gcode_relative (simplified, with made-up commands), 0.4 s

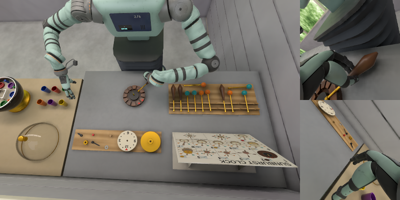R 380 -363 840, 0 -1 -100, 99 11 0, 81, tips 13 -10 103, 18 89 104, 3 90 105. L 278 74 768, -3 3 -100, 68 73 0, 12, tips 13 -27 104, 20 -53 105, 6 -51 105. Base. Camera 731 146 1619, -35 -7 -93, -4 100 -6

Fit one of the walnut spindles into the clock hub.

T2 G91 G1 X-0.5 Y-0.6 Z-8.2 A0.0 B0.0 C0.0 S0.0
T2 M100 (thumb) -1.6 13.5 4.8
T2 M100 (index) 1.2 -6.4 1.9
T2 M100 (middle) 0.6 -6.6 2.5
